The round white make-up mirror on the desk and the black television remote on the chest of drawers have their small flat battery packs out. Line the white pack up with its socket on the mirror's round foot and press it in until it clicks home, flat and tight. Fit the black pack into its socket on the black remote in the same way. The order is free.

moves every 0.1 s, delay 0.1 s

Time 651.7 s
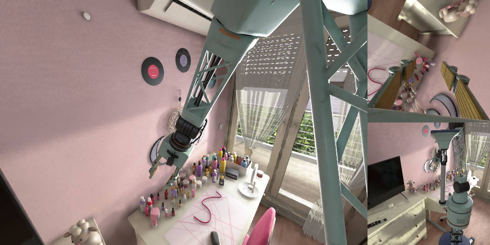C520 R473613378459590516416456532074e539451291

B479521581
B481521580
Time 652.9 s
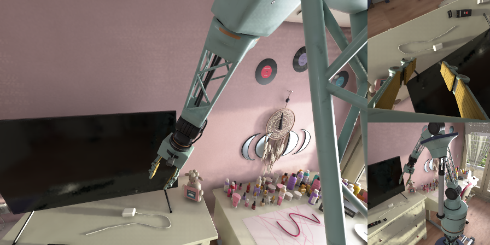C520 R473613378459590517416456532074e538451289

B499506523
B499504516
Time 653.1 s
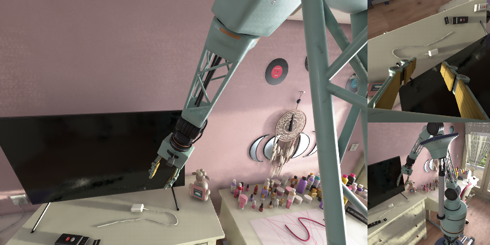C520 R474613378459590517416455532074e537451289

B499502509
hold
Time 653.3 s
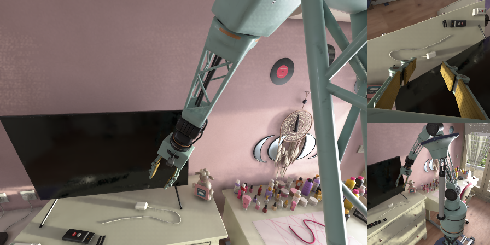C520 R473613378458589517417455532074e537451289

hold
hold
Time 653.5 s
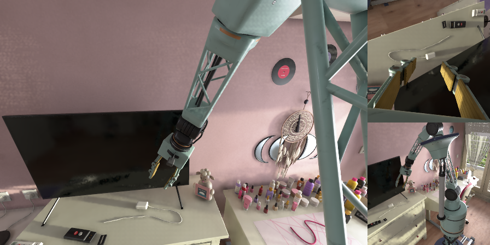C520 R473613378458589517417455532074e536451289

hold
hold
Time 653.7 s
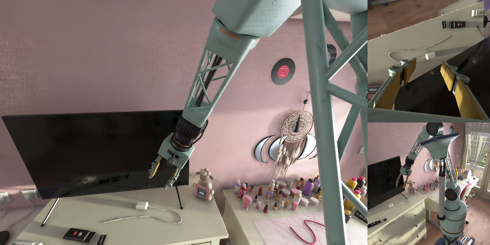C520 R474613378458589516417455532074e537451289

R490508497498502501500
R479517493495505501500
